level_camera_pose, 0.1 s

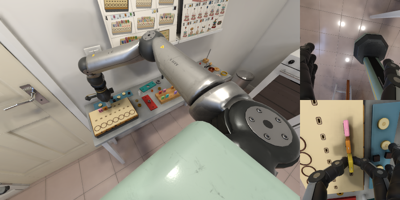R -267 575 429, -3 100 5, -50 -6 86, 1, tips 0 -10 144, 23 78 145, 0 9 146, -23 78 145. L -479 400 -48, 0 100 0, 80 0 61, 126, tips 0 76 145, 23 -74 147, 0 -74 147, -23 -74 147. Base. Head -37 51. Camera 661, 0 77 63, 100 0 0
R433644357497600505450494586001t500500500i500500500m500500500r500500500 L380600238500600500580500561126t500500500i500500500m500500500r500500500 B500500500 E500500

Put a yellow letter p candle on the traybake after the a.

R433646357497600505450494586000t500512494m500478487
